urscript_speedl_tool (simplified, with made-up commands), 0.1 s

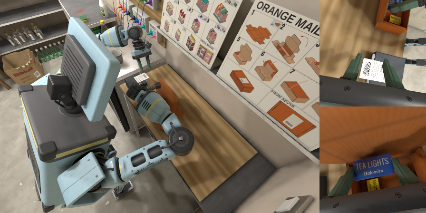R -9 716 531, 52 79 34, 55 0 -84, 81. L -95 664 739, 22 86 -45, -82 -8 -57, 44. Base. Camera 1713, -1 83 56, 100 1 0

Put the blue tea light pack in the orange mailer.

right: speedl(in_tool([-0.027, 0.003, 0.037, 0.00, 0.00, 0.00]), a=5)
right: rq_move(71)
left: speedl(in_tool([0.000, 0.000, 0.000, 0.00, 0.00, 0.00]), a=5)
left: rq_move(152)
set_base([0.000, 0.000, 0.00])
